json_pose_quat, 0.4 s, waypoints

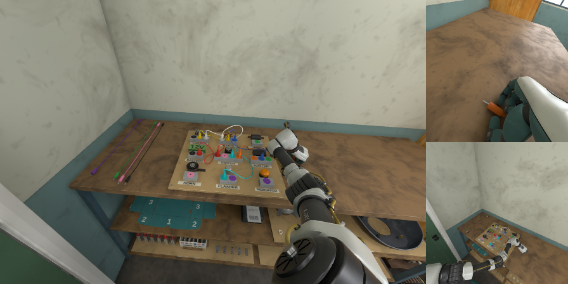R 284 -842 -16, 24 -29 -93, -76 -65 1, 12, tips 17 27 106, 17 66 107, 6 43 74, -10 40 66, -21 39 60. Base. Head -41 34. Camera 89 -63 561, 59 -54 -60, -65 -76 4
{"arm": {"position": [0.284, -0.842, -0.016], "rotation": [0.083, 0.891, -0.413, 0.172], "gripper": 0.012, "thumb": [0.017, 0.027, 0.106], "index": [0.017, 0.066, 0.107], "middle": [0.006, 0.043, 0.074], "ring": [-0.010, 0.040, 0.066], "little": [-0.021, 0.039, 0.060]}, "base": [0.000, 0.000, 0.000], "head": [-0.712, 0.588]}

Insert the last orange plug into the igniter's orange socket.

{"arm": {"position": [0.284, -0.841, -0.019], "rotation": [0.082, 0.890, -0.414, 0.172], "gripper": 0.006, "thumb": [0.017, 0.032, 0.107], "index": [0.017, 0.062, 0.108], "little": [-0.021, 0.040, 0.060]}}
